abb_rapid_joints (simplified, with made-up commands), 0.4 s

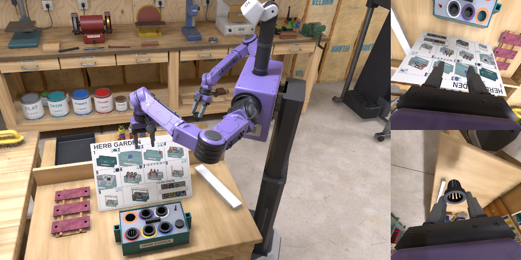R joints 107 76 42 132 -95 -46 8, 380 -206 112, 20 37 -91, -88 48 0, 48. L joints 142 80 47 113 -41 -116 11, 430 385 313, 0 0 -100, 85 53 0, 54. Torso joints 832. Base. Camera -50 1340 1152, 22 -78 -59, -95 -30 4
T_ROB_R: MoveAbsJ [107.0,76.5,42.4,132.4,-94.8,-46.3,8.0], v10, fine, tool0;
T_ROB_R: g_MoveTo 48.0;
T_ROB_L: MoveAbsJ [141.9,80.5,46.8,113.5,-41.1,-116.2,11.1], v10, fine, tool0;
T_ROB_L: g_MoveTo 54.5;
Set_torso [832.3];
Set_base [0.0,0.0,0.0];

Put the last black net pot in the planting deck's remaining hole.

T_ROB_R: MoveAbsJ [113.0,64.0,51.4,121.9,-72.6,-52.4,4.3], v300, fine, tool0;
T_ROB_R: g_MoveTo 45.4;
T_ROB_L: MoveAbsJ [142.1,80.5,46.9,113.5,-40.8,-116.6,11.3], v10, fine, tool0;
Set_torso [830.9];
